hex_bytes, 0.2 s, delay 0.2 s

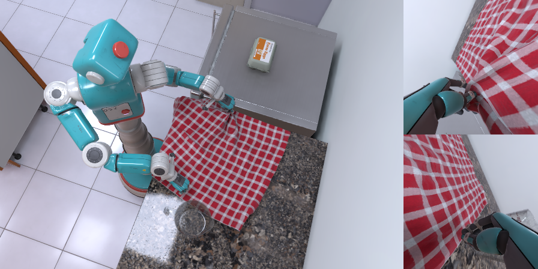R -41 1162 239, -5 99 -15, 92 -1 -40, 0, tips 10 32 81, 14 37 83, 2 31 82, -8 32 81, -18 33 72. L 131 1163 553, 5 99 11, -91 0 41, 0, tips 15 -43 78, 16 -50 82, 4 -23 79, -8 -35 80, -18 -36 72. Camera 2122, 2 93 36, 100 -3 0

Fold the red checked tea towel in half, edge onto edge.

81D7B483381D81A88CD117F46F382F80B8F18337E68F38257F38E68267CC8CC81A800800800800800800FFF800800800800800800800800800800800800800800800
